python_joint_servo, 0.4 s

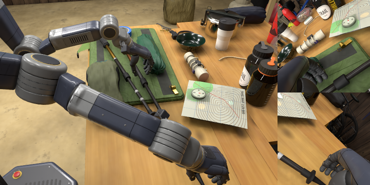R joints -9 63 76 39 -32 -51 -54, 697 -279 66, 0 0 -100, 98 18 0, 32, tips 15 23 125, 21 70 126, 4 70 125, -12 71 122, -28 73 109. L joints -2 29 -1 72 -8 -65 14, 614 192 69, 0 0 -100, -99 -17 0, 32, tips 15 -23 125, 21 -70 126, 4 -70 125, -12 -71 122, -27 -73 109. Torso joints 634. Camera 492 -580 634, 10 75 -65, 99 -15 -1
right.servo_j([-0.150, 1.091, 1.320, 0.680, -0.554, -0.895, -0.938])
right.gripper.move(0.032)
right.move_thumb(0.015, 0.023, 0.125)
right.move_index(0.021, 0.070, 0.126)
right.move_middle(0.004, 0.070, 0.125)
right.move_ring(-0.012, 0.071, 0.122)
right.move_little(-0.028, 0.073, 0.109)
left.servo_j([-0.042, 0.501, -0.013, 1.261, -0.139, -1.134, 0.241])
left.gripper.move(0.032)
left.move_thumb(0.015, -0.023, 0.125)
left.move_index(0.021, -0.070, 0.126)
left.move_middle(0.004, -0.070, 0.125)
left.move_ring(-0.012, -0.071, 0.122)
left.move_little(-0.027, -0.073, 0.109)
torso.move(0.634)

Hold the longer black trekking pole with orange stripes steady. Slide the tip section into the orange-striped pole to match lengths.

right.servo_j([-0.121, 1.076, 1.347, 0.612, -0.565, -0.832, -0.952])
right.gripper.move(0.014)
right.move_thumb(0.015, 0.033, 0.125)
right.move_index(0.021, 0.060, 0.126)
right.move_middle(0.004, 0.061, 0.125)
right.move_ring(-0.012, 0.061, 0.122)
right.move_little(-0.027, 0.063, 0.109)
left.servo_j([-0.044, 0.480, -0.013, 1.217, -0.150, -1.067, 0.264])
left.gripper.move(0.013)
left.move_thumb(0.015, -0.033, 0.124)
left.move_index(0.021, -0.059, 0.125)
left.move_middle(0.004, -0.060, 0.125)
left.move_ring(-0.012, -0.061, 0.122)
left.move_little(-0.028, -0.063, 0.109)
